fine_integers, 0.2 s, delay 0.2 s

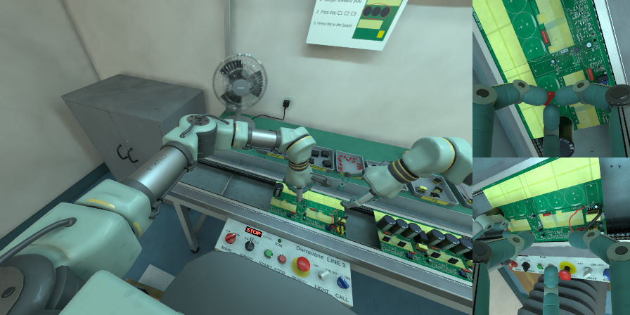R 548 -142 199, 0 41 -91, -73 -63 -28, 45, tips 0 -31 147, 26 15 147, -27 15 147. L 559 -10 130, 6 -27 -96, -99 -16 -2, 11, tips 0 13 132, 12 -7 132, -12 -7 132. Base. Head 22 42. Camera 105 73 669, 68 26 -68, 38 -93 3
54824,-14226,19893,-25220,10851,2309,4534,0,-3075,14686,2646,1524,14710,-2660,1536,14678,55861,-952,12973,22547,-19177,3334,1087,0,1333,13216,1170,-674,13173,-1173,-662,13204,0,0,0,3850,7342

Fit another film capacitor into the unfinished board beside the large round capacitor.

54549,-10503,19008,-21173,14537,3356,4546,0,-3091,14694,2652,1538,14704,-2667,1545,14672,56485,-1712,14015,17208,-22471,7138,0,0,1036,13047,837,-439,12979,-842,-513,12983,3,7,-2,3839,7341
